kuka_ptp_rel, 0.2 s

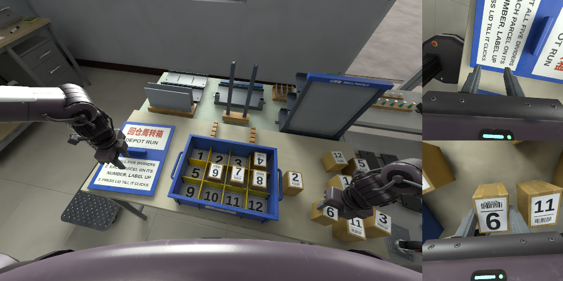R joints 93 99 -124 120 -62 -15 -48, 276 -418 886, 0 0 -100, -42 -91 0, 53. L joints -53 128 27 110 -52 10 49, 433 323 963, 0 0 -100, 100 0 0, 40. Torso joints 812. Base. Head 0 54. Camera 128 -2 1513, 59 0 -81, 0 -100 0

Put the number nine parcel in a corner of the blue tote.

R: PTP_REL {A1 1.93, A2 -1.09, A3 4.93, A4 6.30, A5 -7.69, A6 0.97, A7 7.92}
R: GRIP(48.6)
L: PTP_REL {A1 -0.14, A2 0.14, A3 0.07, A4 -0.17, A5 0.04, A6 0.10, A7 0.01}
